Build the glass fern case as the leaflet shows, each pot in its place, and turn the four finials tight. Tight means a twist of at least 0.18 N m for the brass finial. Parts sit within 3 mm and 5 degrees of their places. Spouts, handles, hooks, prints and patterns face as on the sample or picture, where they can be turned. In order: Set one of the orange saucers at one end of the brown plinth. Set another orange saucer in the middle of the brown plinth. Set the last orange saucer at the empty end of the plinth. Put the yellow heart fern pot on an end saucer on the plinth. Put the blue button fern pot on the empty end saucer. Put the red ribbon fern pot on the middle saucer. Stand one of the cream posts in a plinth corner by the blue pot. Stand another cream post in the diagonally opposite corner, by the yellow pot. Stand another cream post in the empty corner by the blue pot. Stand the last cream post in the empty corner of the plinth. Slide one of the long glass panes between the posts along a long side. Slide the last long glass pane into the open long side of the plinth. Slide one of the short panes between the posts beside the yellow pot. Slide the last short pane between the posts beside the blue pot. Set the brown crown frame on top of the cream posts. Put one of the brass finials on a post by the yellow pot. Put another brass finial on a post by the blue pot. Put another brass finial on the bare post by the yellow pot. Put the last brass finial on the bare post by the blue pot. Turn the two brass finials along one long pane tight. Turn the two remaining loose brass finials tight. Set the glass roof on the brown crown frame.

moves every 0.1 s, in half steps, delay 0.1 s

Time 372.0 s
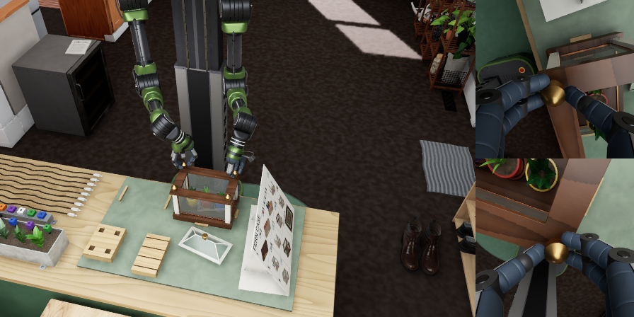C544 R444813571499600500400499496016t500482644i512515646m488517646e400766652 L499813559501600501433501426016t500518643i512486645m488483646e497773656

R501498501499638499500 L497498503497638503500t500488496i500509497m500513496
R501498501497600497500t500514495i500490496m500489496 L497498503497602503500t500486495i500510496m500514495
Rt500513495 Lt500488496i500508497m500512496
Rt500512495 Lm500511496
Rt500511496i500491497m500490497 Lt500489496
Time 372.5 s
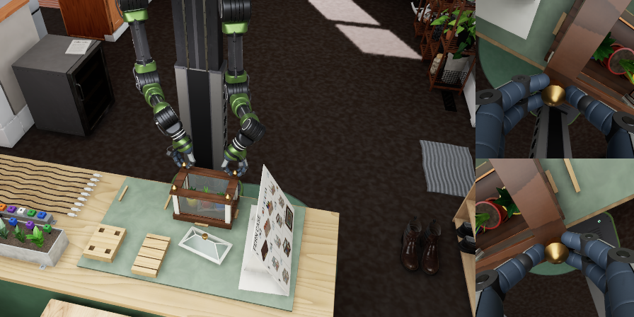C544 R444813570500600500417500556017t500482644i512515646m488517646e398769660 L498813559500600500402500480016t500518644i512486645m488483646e499772647

Li500507497
hold
Rt500506498i500495498m500495498 Lt500495498i500504499m500505498
R499500501t500500499i500499500m500499500 Lt500499500i500501500m500501500
R499500501500476500500t500499500i500501500m500501500 L499500501500476500500t500501500i500499500m500499500
R499502504500434500500t500497500i500503500m500502500 L499500501500434500500t500502500i500498500m500498500
R499502504500394500500m500503500 L499502501500394500500
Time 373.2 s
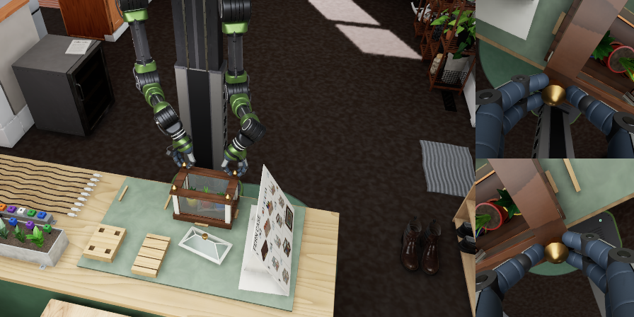C544 R444812570500600500416500555020t500481645i512517647m488518647e398769660 L498813559500600500402500479019t500520644i512485646m488482647e499772646

R499502504500370500500t500498500 L500502503500368500500
R499500504500360497500 L499500501500360500500
R500500503500356497500 L500500500499356499500
R500500503500378497500t500503501i500497500m500495500 L499498499497380500500t500498500i500502500m500503499
R500500503501422499500 L499498499494424500500t500488496i500510497m500511496
